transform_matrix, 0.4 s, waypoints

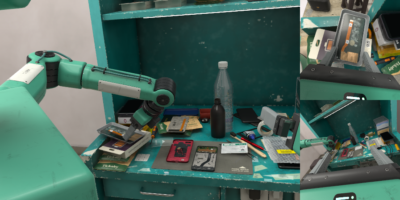R 515 -76 309, 52 85 -13, 81 -53 -24, 110. L 498 539 77, -31 58 -76, 88 47 0, 73. Camera 96 -348 516, 45 83 -32, 86 -50 -9
right matrix: 0.269 0.813 0.516 0.515 -0.021 -0.530 0.848 -0.076 0.963 -0.239 -0.126 0.309; gripper: 0.110
left matrix: -0.359 0.882 -0.305 0.498 0.665 0.471 0.580 0.539 0.655 0.005 -0.755 0.077; gripper: 0.073

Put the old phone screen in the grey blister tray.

right matrix: 0.268 0.814 0.516 0.515 -0.021 -0.530 0.848 -0.076 0.963 -0.238 -0.125 0.309
left matrix: -0.318 0.909 -0.268 0.502 0.691 0.416 0.591 0.531 0.649 0.002 -0.761 0.101; gripper: 0.072
